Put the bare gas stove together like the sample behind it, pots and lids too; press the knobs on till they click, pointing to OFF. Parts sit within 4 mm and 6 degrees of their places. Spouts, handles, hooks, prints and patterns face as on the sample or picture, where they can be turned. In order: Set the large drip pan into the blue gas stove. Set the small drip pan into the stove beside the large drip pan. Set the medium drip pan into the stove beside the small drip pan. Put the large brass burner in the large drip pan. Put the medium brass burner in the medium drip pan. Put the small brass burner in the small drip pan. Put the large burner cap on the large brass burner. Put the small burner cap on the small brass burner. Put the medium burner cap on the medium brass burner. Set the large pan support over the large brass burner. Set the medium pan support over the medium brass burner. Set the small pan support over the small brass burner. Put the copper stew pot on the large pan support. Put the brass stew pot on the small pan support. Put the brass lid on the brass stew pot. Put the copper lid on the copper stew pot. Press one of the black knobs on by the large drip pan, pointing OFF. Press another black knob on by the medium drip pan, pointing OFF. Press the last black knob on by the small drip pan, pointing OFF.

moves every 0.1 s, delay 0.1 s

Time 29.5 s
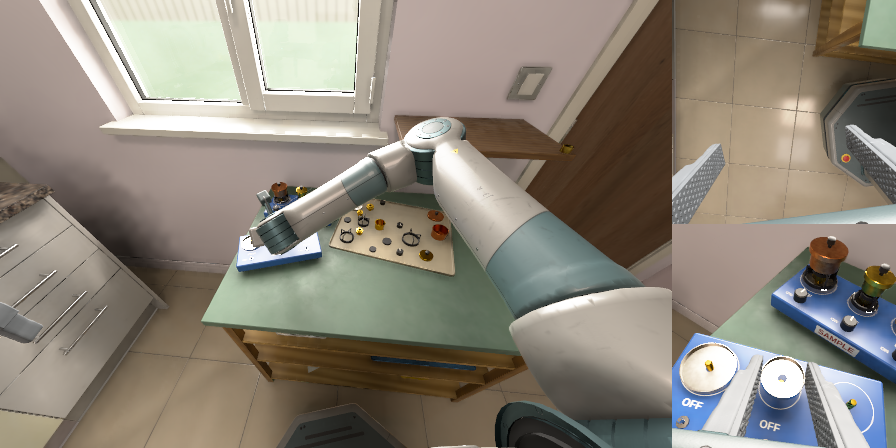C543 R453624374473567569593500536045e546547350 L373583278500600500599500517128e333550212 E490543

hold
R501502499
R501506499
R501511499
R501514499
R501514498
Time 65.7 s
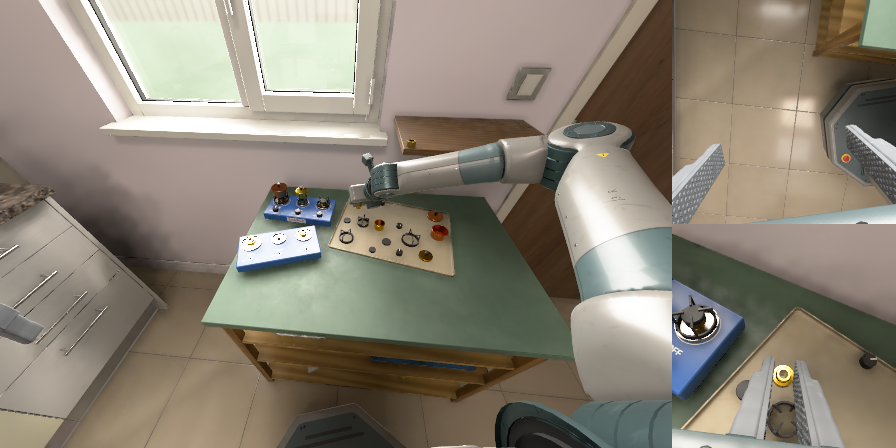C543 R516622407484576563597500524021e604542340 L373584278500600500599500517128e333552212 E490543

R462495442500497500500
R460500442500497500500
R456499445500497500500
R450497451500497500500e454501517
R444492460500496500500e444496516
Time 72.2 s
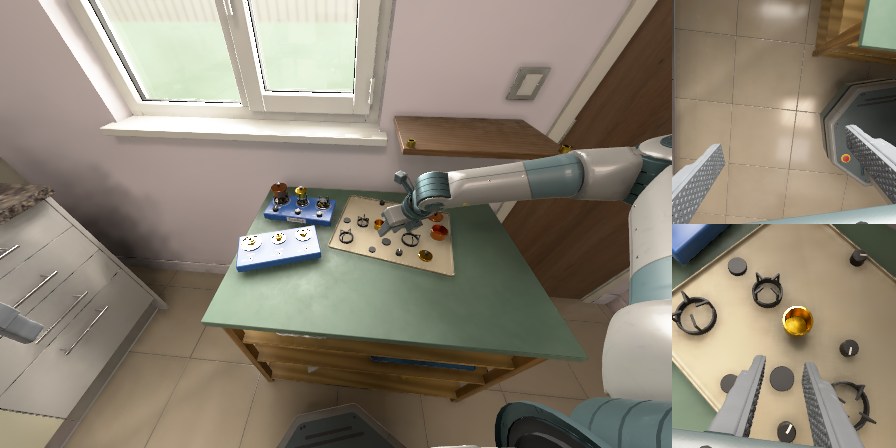C543 R541630379484589542593500535040e628543324 L373584278500600500599500517128e333552212 E490543

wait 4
R500500500
hold
hold
hold
R500509499
R499518499
R499525499
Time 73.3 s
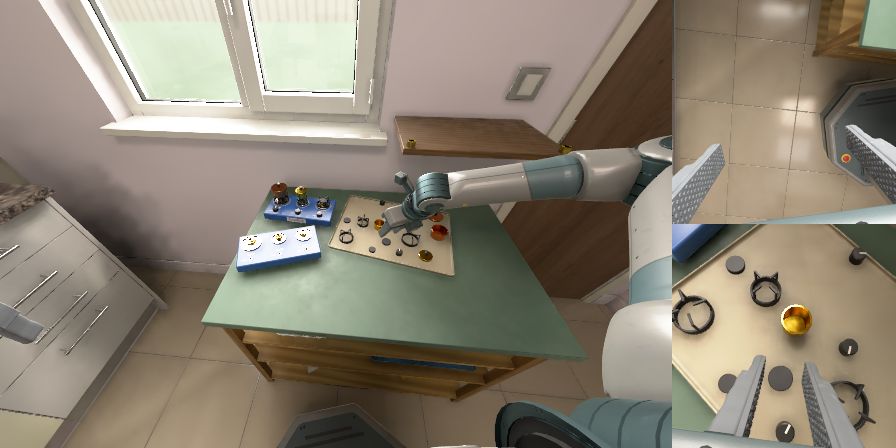C543 R541632380484589542594500535040e628544325 L373584278500600500599500517128e333552212 E490543

R500524500
R500518499
hold
hold
hold
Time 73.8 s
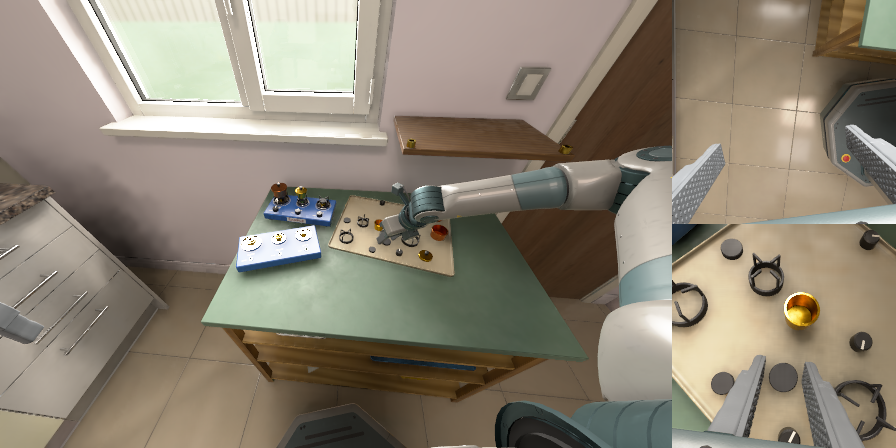C543 R541639379484589542594500535040e627548326 L373584278500600500599500517128e333552212 E490543

hold
R501499499500500500461
hold
hold
hold
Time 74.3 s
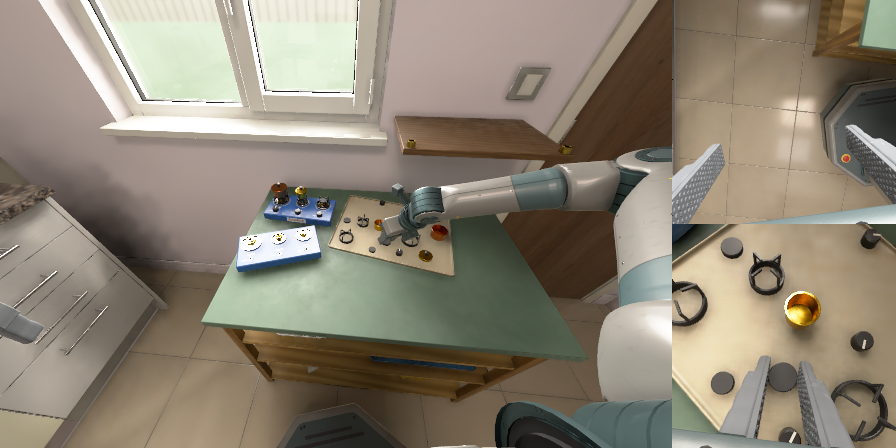C543 R541639379484589542594500535029e627548326 L373584278500600500599500517128e333552212 E490543

R500494499
R500484500e501489499
R494471499e497483501
R484459498e490476506
R468458496e478475515
R452465495e464477525
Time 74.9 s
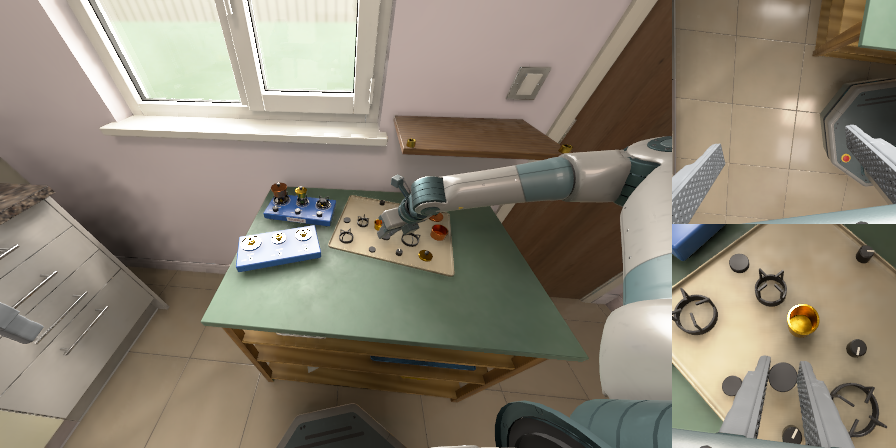C543 R537629379484589543594500535029e625542327 L373584278500600500599500517128e333551212 E490543

R439478494e451483533
R432487494e440490537
R429493493e436494536
R429495493e434497533
R429496493e433497529
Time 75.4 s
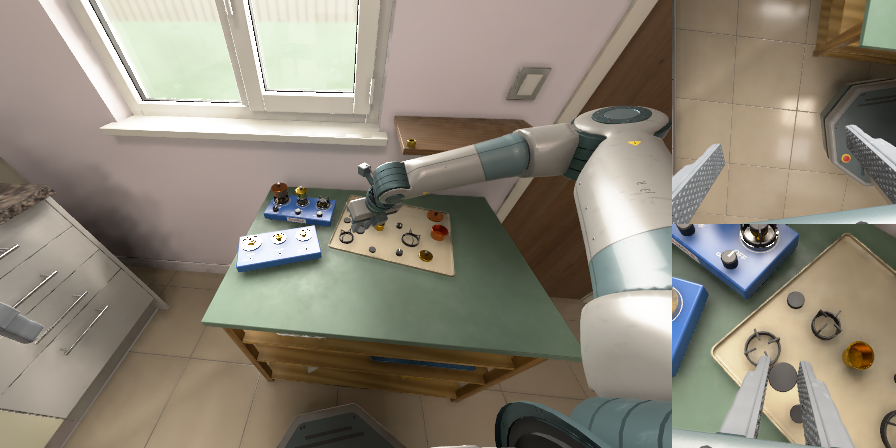C543 R512623377485589542594500535029e603537340 L373584278500600500599500517128e333551212 E490543

R428496493500499501500e432499525
R429497493e429501522
R428497492e429501518
R428496492e428500514
R429496492
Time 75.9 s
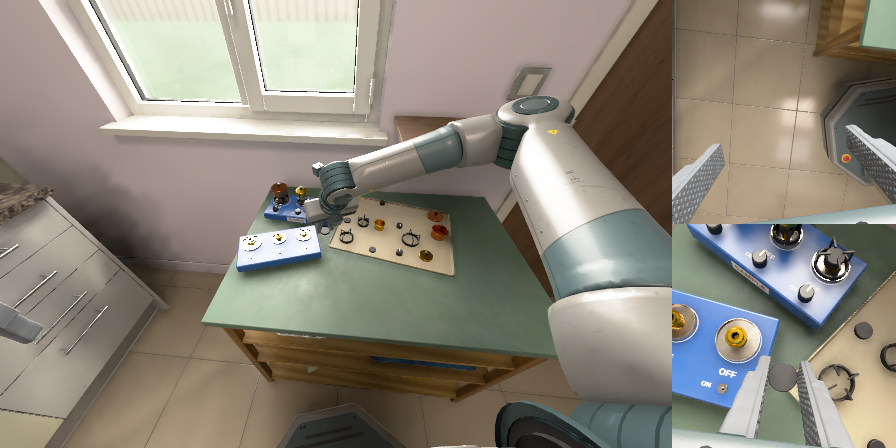C543 R484622375484589542593500536029e576537348 L373584278500600500599500517128e333551212 E490543

R429495493
R429495493
R429496493e428504500
R429496493
R429497493
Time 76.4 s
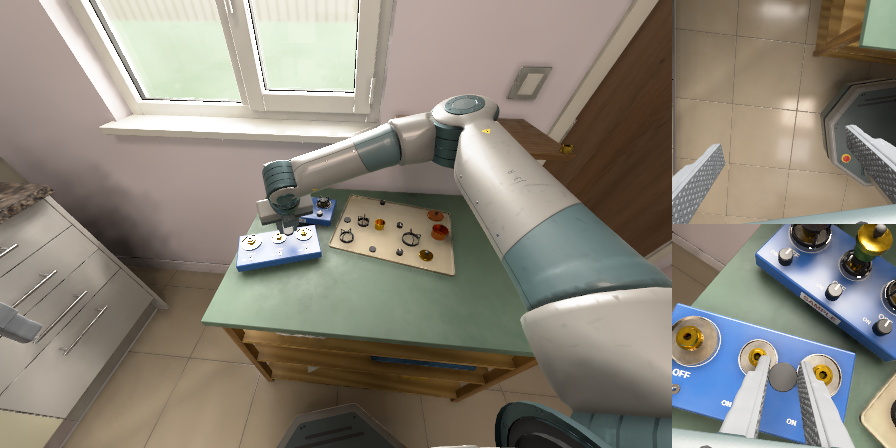C543 R456621372484589542593500536029e549538349 L373584278500600500599500517128e333551212 E490543

R430498492
R438501493
R451505495
R469507496
R484506498
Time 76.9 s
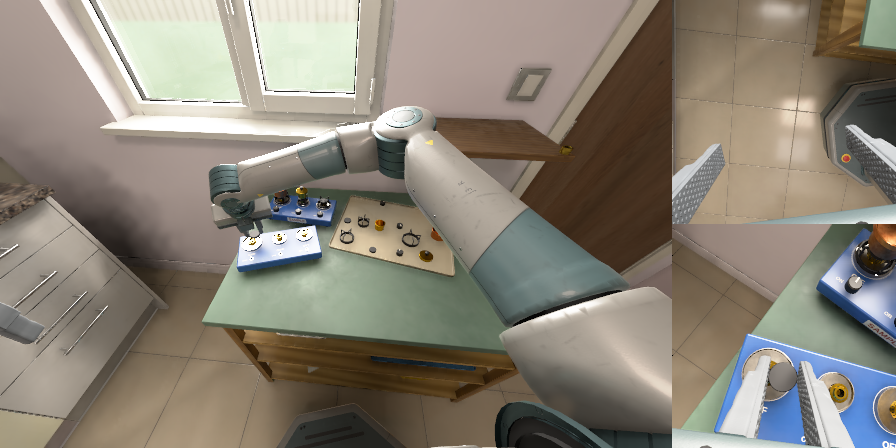C543 R434623370484589542593500536029e528542346 L373584278500600500599500517128e334551212 E490543

hold
R499500499
hold
hold
hold
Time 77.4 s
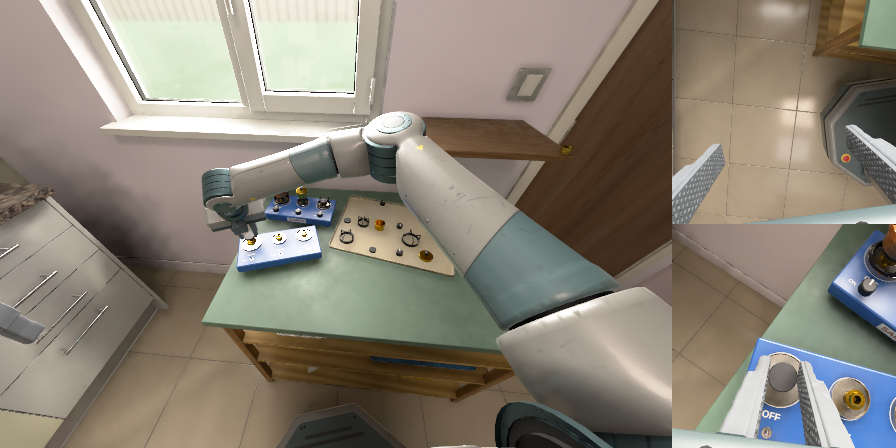C543 R432624370483589542593500536029e526543345 L373584278500600500599500517128e334551212 E490543

R501501499
R502503499
R502507499
R501509499
R501507499
R501504499
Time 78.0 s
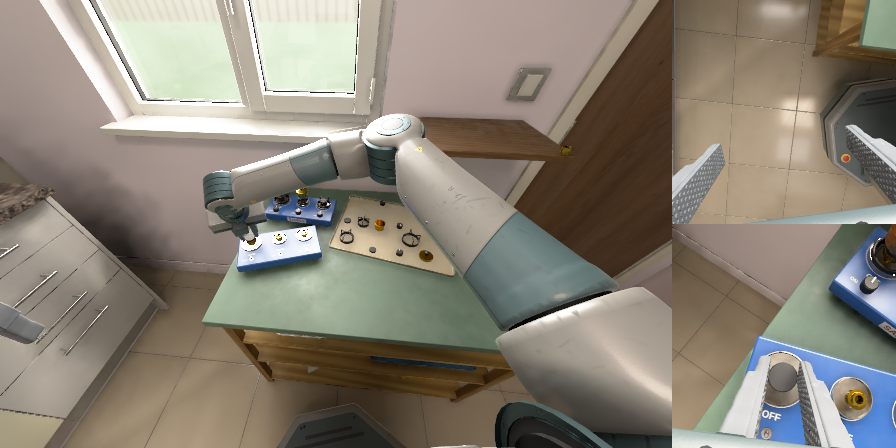C543 R432626370484589542593500536029e526544345 L373584278500600500599500517128e334551212 E490543

hold
hold
hold
hold
R501499499500500500519
hold
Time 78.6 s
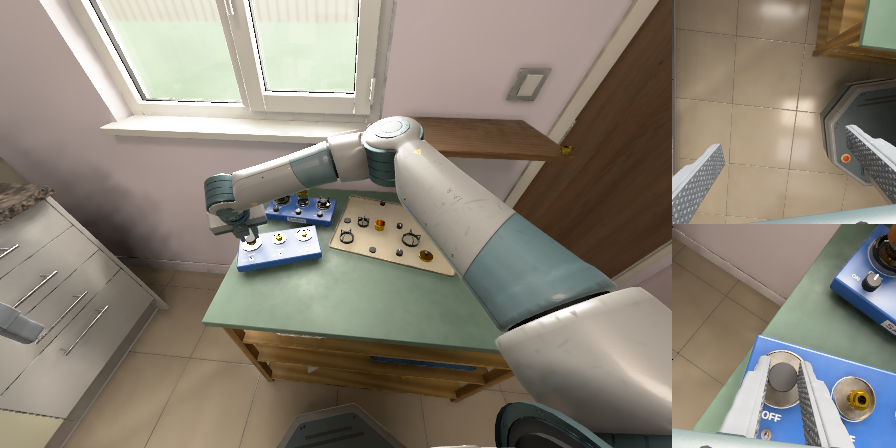C543 R432627370483589542593500536030e526545345 L373584278500600500599500517128e334551212 E490543

hold
hold
R501497499
R502488499e499492499
R507478499e504485500
R524473500e521479504
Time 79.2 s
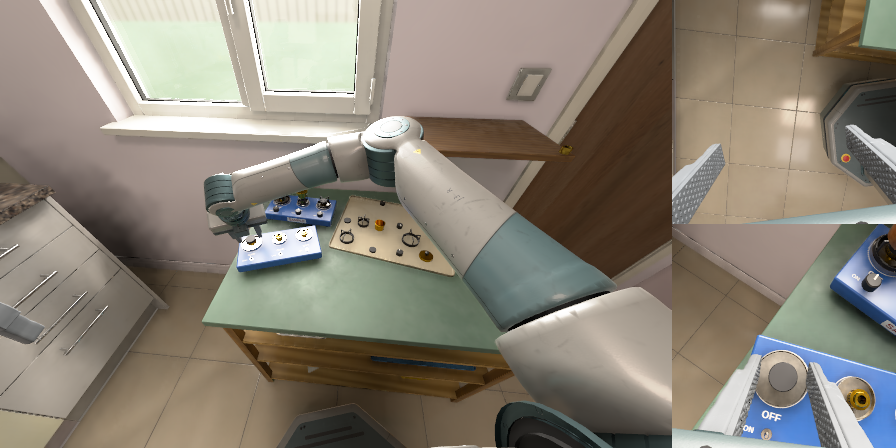C543 R432625370484589542593500536048e526543345 L373584278500600500599500517128e334551212 E490543

R543475500e540479508
R561485500e557485511
R571495500e563490510
R575503500
R576507499
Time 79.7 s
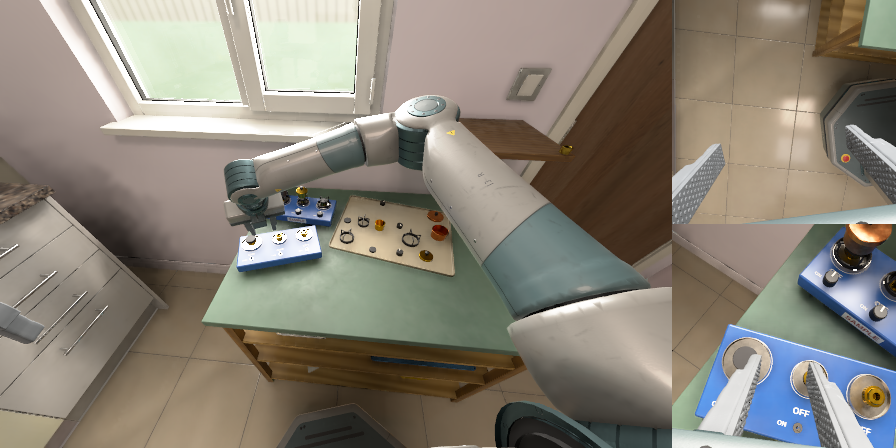C543 R450619370483589542593501536048e546536349 L373584278500600500599500517128e333551212 E490543

R576508499
R577508499e569500498
R577508499
R577507499
R576507499
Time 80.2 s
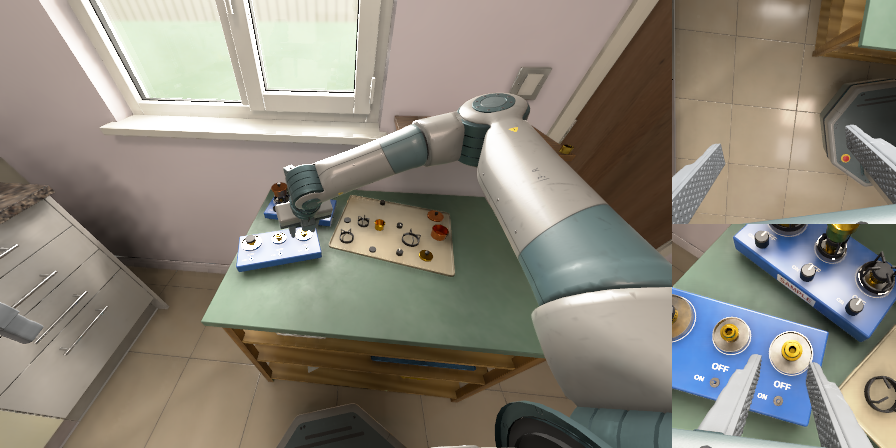C543 R479622370483589542593501536048e575536348 L373583278500600500599500517128e333551212 E490543

R576508499e572504483
R576508499e572503478
R576508499e570504474
R575509499e569507470
R572510499e567508467
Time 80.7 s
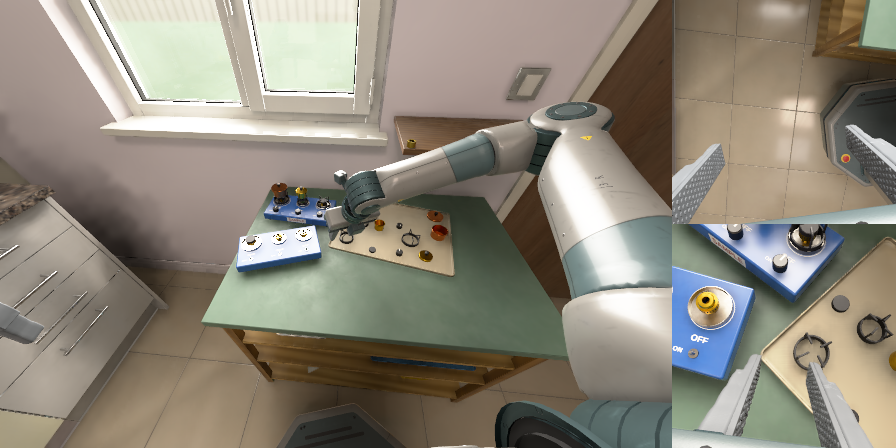C543 R508625371483589542593501536048e603539340 L373584278500600500599500517128e333552212 E490543

R560513499e554511471
R545514499e537511478
R527512499
R514507499
hold
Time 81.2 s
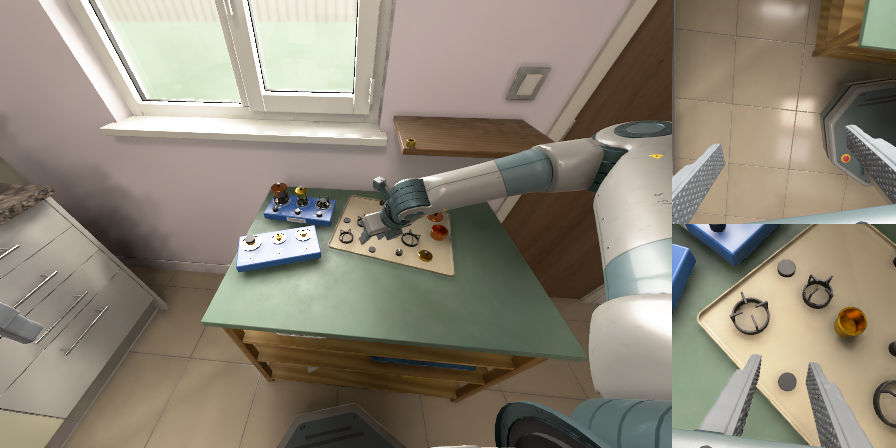C543 R527630371483589542593501536048e618542332 L373584278500600500599500517128e333551212 E490543

hold
hold
hold
R501509499500500500483
R501519500
R501526499
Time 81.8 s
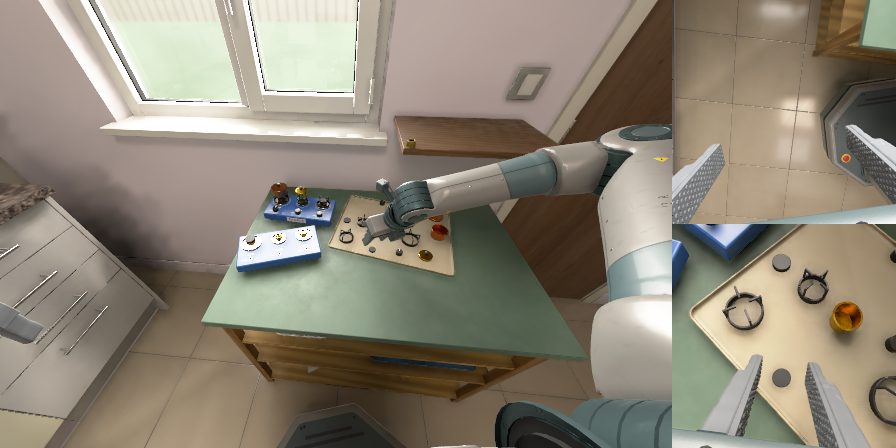C543 R528631371484589542593500536032e619544332 L373584278500600500599500517128e333551212 E490543

R501526500
R501518499e496511503
Re496505503
R500503499
hold
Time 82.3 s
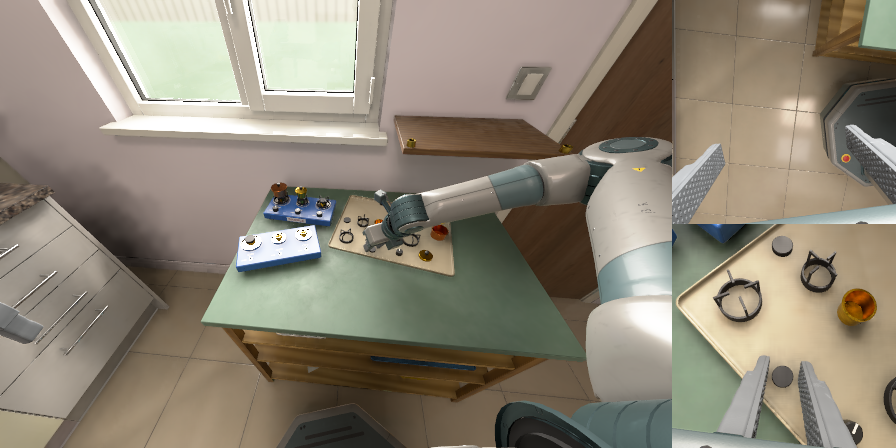C543 R528639371484589542593500536031e618547333 L373583278500600500599500517128e333551212 E490543

hold
hold
R501499499500500500469
hold
hold
hold
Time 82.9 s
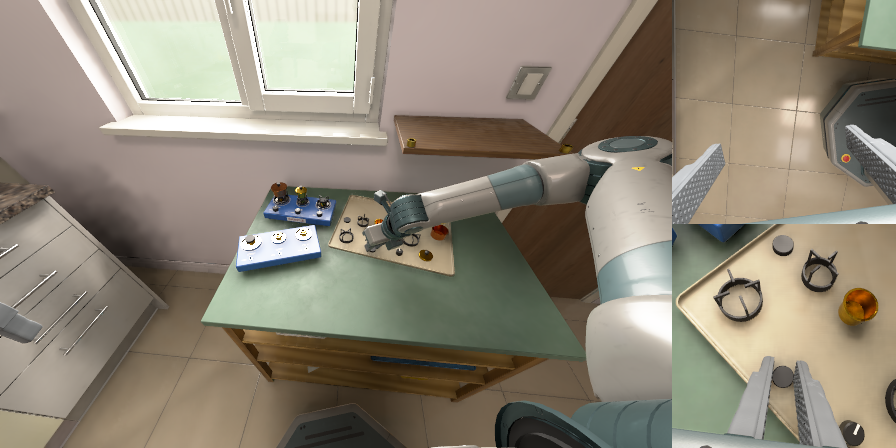C543 R528639371484589542593500536022e617547333 L373583278500600500599500517128e333551212 E490543

R501494499
R500485499
R493473500
R480464501e483477509
R464463502e466475518
R449470502e450479526
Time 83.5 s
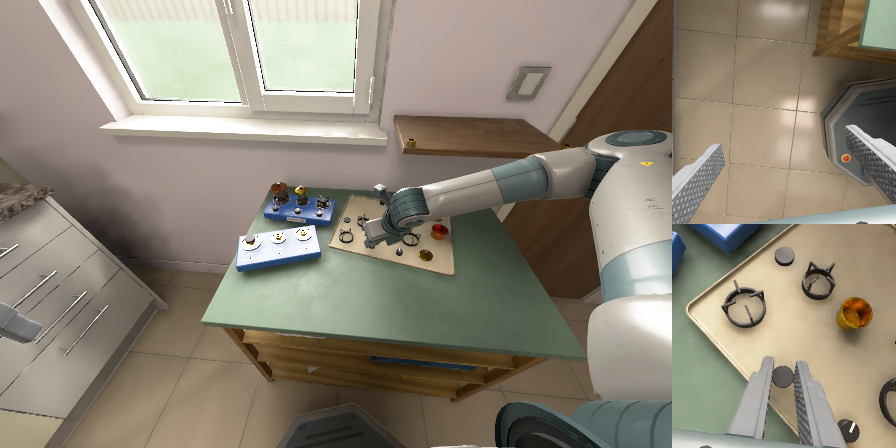C543 R525632371483589542593500536022e614542334 L373583278500600500599500517128e333551212 E490543

R438480502e441485529
R433486503e434492529
R431490503e430496527
R430491503e431496523
R430493502e430499520
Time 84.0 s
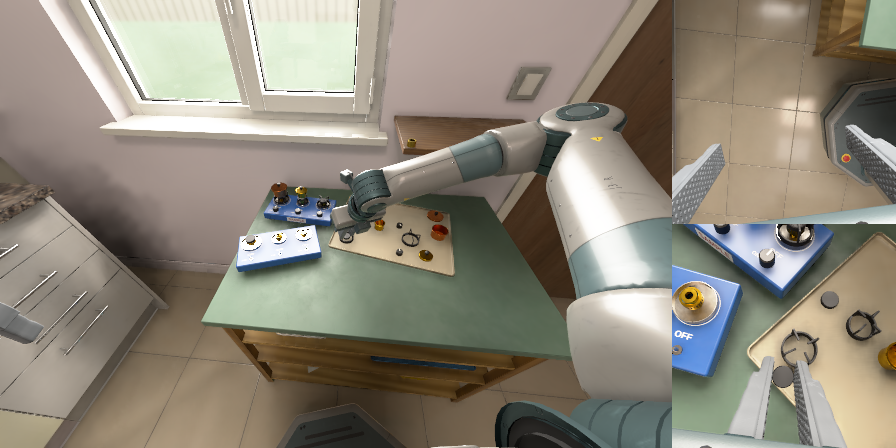C543 R501625372484590542593500536022e590538345 L373584278500600500599500517128e333551212 E490543

R430493503501500501500e430501516
R430492503e431500512
R430493503e430500508
R430493502
R432494502
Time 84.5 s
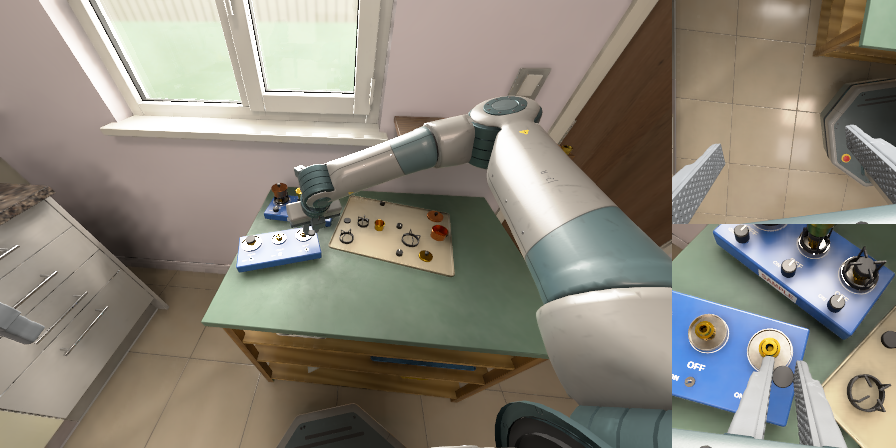C543 R474622374484589542593500536022e563537350 L373584278500600500599500517128e333551212 E490543

R440497502
R453503501
R469506501
R484505500
hold
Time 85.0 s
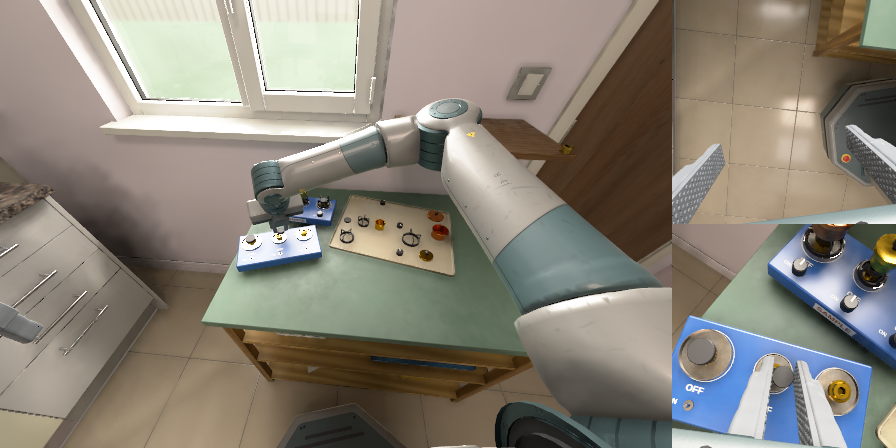C543 R454623374484589542593500536022e546540349 L373583278500600500599500517128e334551212 E490543

hold
hold
hold
R501501499
R501504499
R501507499
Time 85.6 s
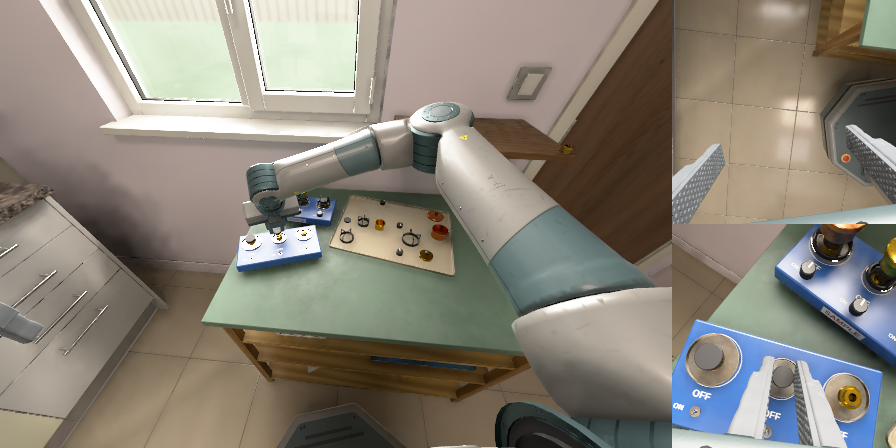C543 R452623375484589542593500536022e546540349 L373583278500600500599500517128e333551212 E490543

R501510499
hold
hold
hold
hold
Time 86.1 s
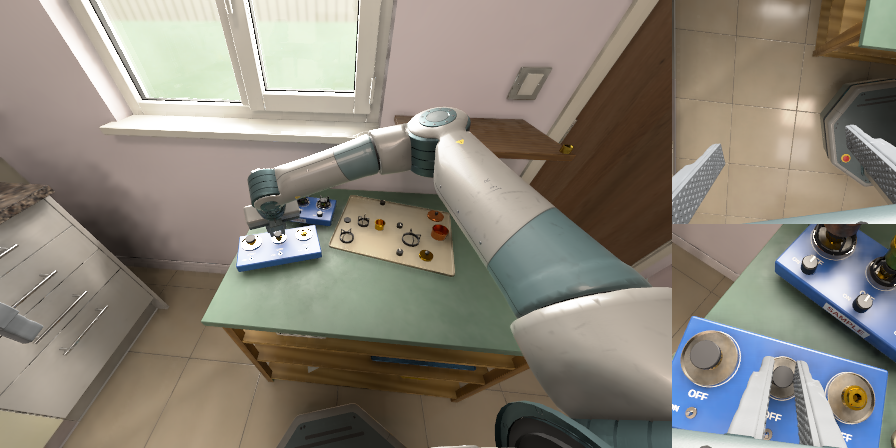C543 R452626375484589542593500536022e545542350 L373583278500600500599500517128e333551212 E490543

hold
R501500500500500500519
hold
hold
R501499499
R502493498e498493499
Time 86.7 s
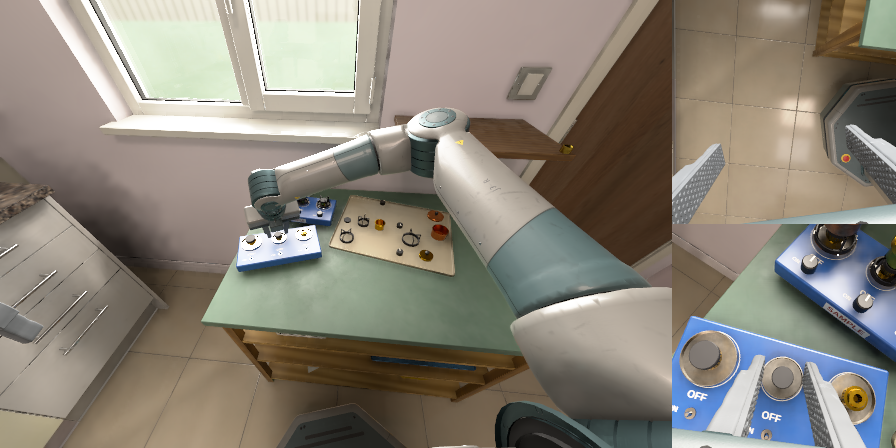C543 R452626375484589542593500536041e545542350 L373583278500600500599500517128e333551212 E490543

R504484498
R514477494500499500500
R531478488501498501500
R548485482502496501500
R560495478502495501500
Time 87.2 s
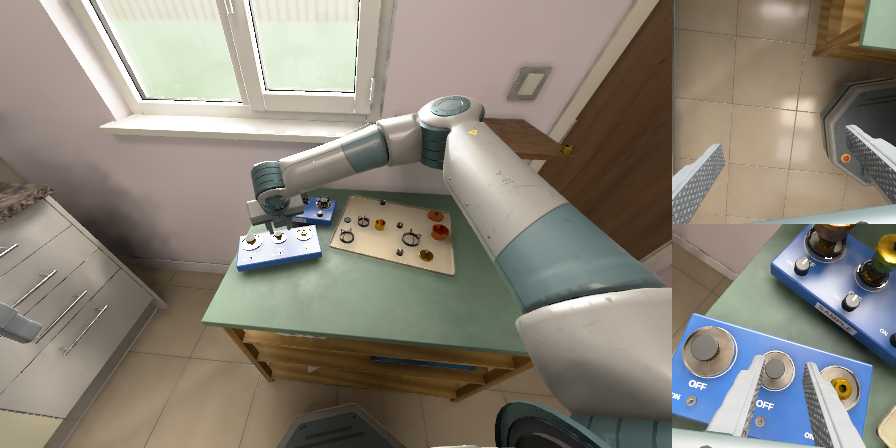C543 R459620372482589543593500538041e553537350 L373583278500600500599500517128e334551212 E490543

R566503475502495501500e563498498
R567507474502495501500e563500495
R567509476502495501500
R568510481502494501500
R565510495502494501500e571507484
